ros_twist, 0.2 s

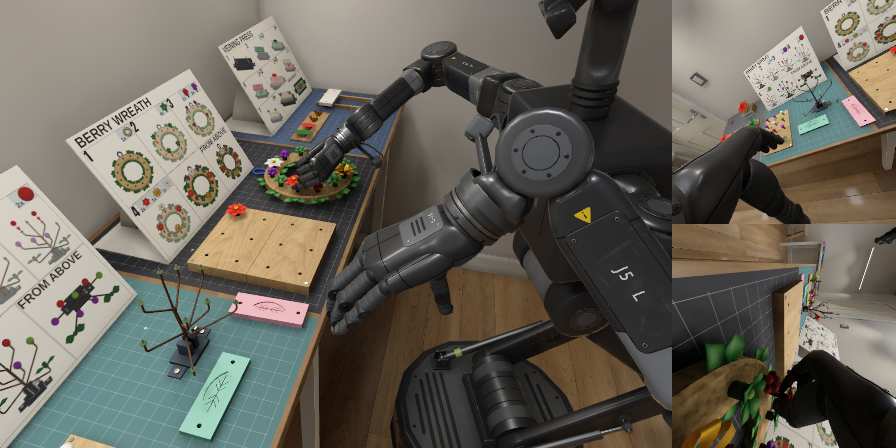R 533 -272 51, 78 -17 -60, 22 98 0, 1, tips 15 36 124, 16 60 125, 7 45 64, -10 41 58, -22 41 52. L 401 337 271, 0 0 -100, -100 0 0, 96, tips 15 12 123, 21 -106 124, 4 -106 125, -13 -107 122, -28 -104 102. Base. Camera 480 663 633, -4 -80 -61, -100 4 2

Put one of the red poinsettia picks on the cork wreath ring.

right_twist: {linear: {x: -0.005, y: -0.001, z: -0.026}, angular: {x: -0.04, y: -0.09, z: -0.01}}
right_gripper: {position: 0.000}
right_thumb: {thumb_x: 0.000, thumb_y: 0.000, thumb_z: 0.000}
right_index: {index_x: 0.000, index_y: 0.000, index_z: 0.000}
right_middle: {middle_x: 0.000, middle_y: 0.000, middle_z: 0.006}
right_ring: {ring_x: 0.000, ring_y: 0.000, ring_z: 0.000}
right_little: {little_x: 0.000, little_y: 0.000, little_z: 0.000}
left_twist: {linear: {x: 0.000, y: 0.000, z: 0.000}, angular: {x: 0.00, y: 0.00, z: 0.00}}
left_gripper: {position: 0.096}
left_thumb: {thumb_x: 0.000, thumb_y: 0.000, thumb_z: 0.000}
left_index: {index_x: 0.000, index_y: 0.000, index_z: 0.000}
left_middle: {middle_x: 0.000, middle_y: 0.000, middle_z: 0.000}
left_ring: {ring_x: 0.000, ring_y: 0.000, ring_z: 0.000}
left_little: {little_x: 0.000, little_y: 0.000, little_z: 0.000}
cmd_vel: {linear: {x: 0.000, y: 0.000}, angular: {z: 0.00}}
